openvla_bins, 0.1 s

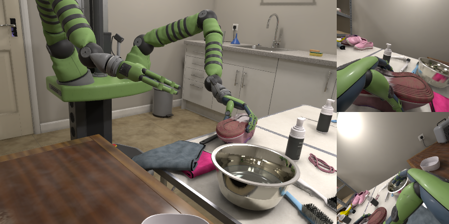R -5 -87 841, 84 32 45, 36 29 -89, 118, tips 15 -28 141, 23 110 144, 6 110 144. L 249 61 1022, -19 86 -47, -93 0 37, 92, tips 15 16 142, 23 -92 144, 6 -90 144. Camera 1142, 6 -94 -32

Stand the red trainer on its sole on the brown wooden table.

128 128 128 128 128 128 255 128 128 128 128 128 128 128 128 128 128 128 128 128 128 128 163 129 117 131 127 134 127 128 127 127
